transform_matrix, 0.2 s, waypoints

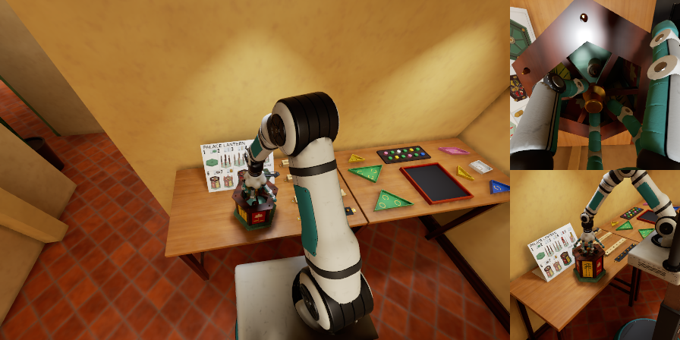R 537 108 1035, 1 0 -100, -56 83 -1, 39, tips 0 -29 146, 102 -33 138, 16 22 146, -16 21 146, -102 -34 138. Base. Camera 19 178 1816, 64 -8 -76, -13 -99 0
matrix: -0.829 -0.560 0.008 0.537 -0.560 0.829 -0.004 0.108 -0.004 -0.008 -1.000 1.035; gripper: 0.039; thumb: 0.000 -0.029 0.146; index: 0.102 -0.033 0.138; middle: 0.016 0.022 0.146; ring: -0.016 0.021 0.146; little: -0.102 -0.034 0.138
base: 0.000 0.000 0.000

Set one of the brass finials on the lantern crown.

matrix: -0.829 -0.560 0.001 0.537 -0.560 0.829 -0.002 0.107 0.001 -0.002 -1.000 1.042; gripper: 0.040; thumb: 0.000 -0.028 0.147; index: 0.111 -0.036 0.130; middle: 0.017 0.023 0.147; ring: -0.016 0.022 0.147; little: -0.112 -0.037 0.130
base: 0.000 0.001 0.000
